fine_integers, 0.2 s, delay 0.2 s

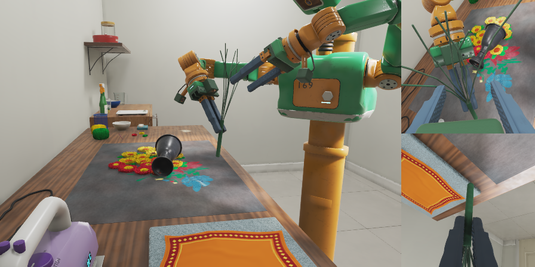R 415 -167 210, 22 61 -76, -98 13 -18, 9. L 384 -117 328, -5 -84 -54, -92 25 -31, 58. Camera 1048 221 355, -80 -57 -21, -58 81 1
41473,-16720,20994,-16958,18162,4159,945,38359,-11669,32769,12633,-19810,10436,5772

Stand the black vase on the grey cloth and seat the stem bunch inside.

41472,-16689,20985,-16962,18152,4162,0,40541,-11798,30736,14519,-19585,8717,6371
